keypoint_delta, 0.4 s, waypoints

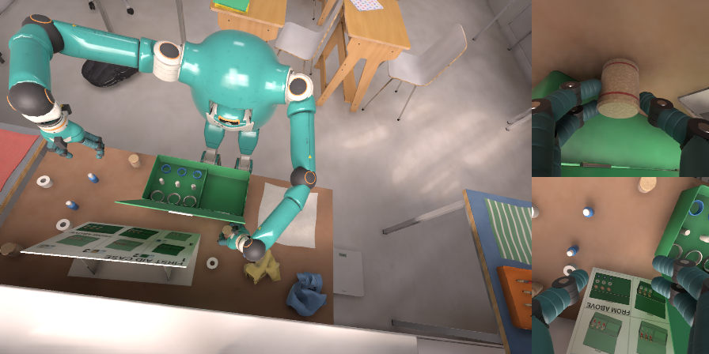R -424 728 385, 0 100 2, 97 0 23, 62, tips 0 -40 146, 12 39 146, -12 39 146. L 30 985 227, -34 84 42, -77 0 -63, 33, tips 0 25 145, 12 -26 147, -12 -25 146. Base. Camera 1028, 17 89 43, 98 -18 0

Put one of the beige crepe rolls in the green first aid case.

R500501500495499500503499502t500500500i500500500m500500500 L521470491510500507486500489t500488497i500510497m500509498 B500500500
